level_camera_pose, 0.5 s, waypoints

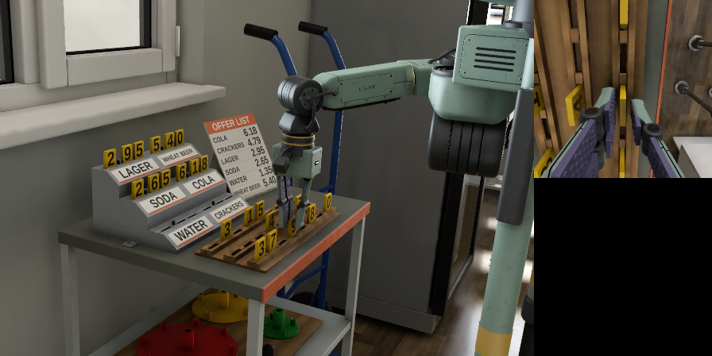R 73 432 1185, 0 100 0, 89 0 -46, 16. Base. Camera 485, 1 28 96, 100 -5 0
R518608546500600500589500454016 B500500500

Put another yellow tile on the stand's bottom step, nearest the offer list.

R518608546500600500589500454000
